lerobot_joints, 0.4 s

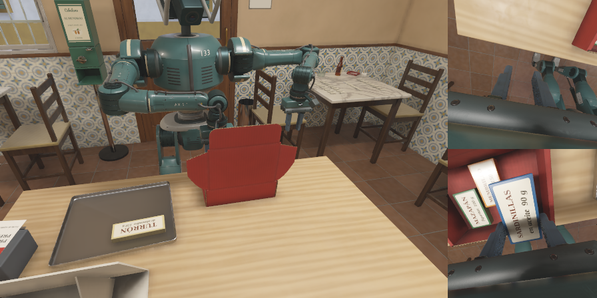R joints 85 6 -93 93 85 -87 87, 392 58 980, 1 0 -100, 1 -100 0, 55. L joints 86 96 -87 131 90 -89 35, 295 383 1019, 0 -1 -100, 0 -100 1, 34. Torso joints 455. Base. Camera 1106 -66 1474, -83 17 -54, 20 98 1
{"right_j1.pos": 85.3, "right_j2.pos": 5.8, "right_j3.pos": -92.5, "right_j4.pos": 93.4, "right_j5.pos": 84.8, "right_j6.pos": -87.3, "right_j7.pos": 87.1, "right_grip.pos": 50, "left_j1.pos": 85.9, "left_j2.pos": 96.3, "left_j3.pos": -86.8, "left_j4.pos": 131.1, "left_j5.pos": 89.9, "left_j6.pos": -88.6, "left_j7.pos": 34.9, "left_grip.pos": 31, "t1.pos": 455.1, "forward.pos": 0.0, "left.pos": 0.0, "turn_left.pos": 0.0}

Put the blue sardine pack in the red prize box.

{"right_j1.pos": 83.6, "right_j2.pos": 5.8, "right_j3.pos": -93.8, "right_j4.pos": 92.8, "right_j5.pos": 83.1, "right_j6.pos": -86.0, "right_j7.pos": 86.7, "right_grip.pos": 40, "left_j1.pos": 85.9, "left_j2.pos": 96.3, "left_j3.pos": -86.9, "left_j4.pos": 131.0, "left_j5.pos": 89.9, "left_j6.pos": -88.6, "left_j7.pos": 34.9, "left_grip.pos": 31, "t1.pos": 454.9, "forward.pos": -0.1, "left.pos": 0.2, "turn_left.pos": 0.0}
